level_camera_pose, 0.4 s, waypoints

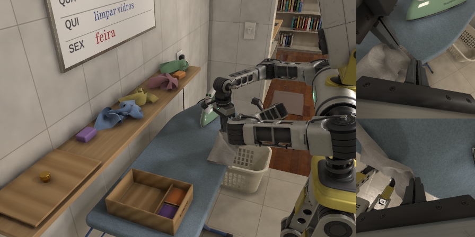R 193 699 1116, 9 100 -3, -42 7 91, 2. L 272 704 1106, -52 70 49, 83 29 47, 2. Base. Camera 1653, -1 50 87, 100 2 0
R548675529509600497458507591002 L568676527448570549583529547002 B500500500

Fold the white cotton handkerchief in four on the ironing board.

R546671525508600497488504599004 L567672522444568548572511568004
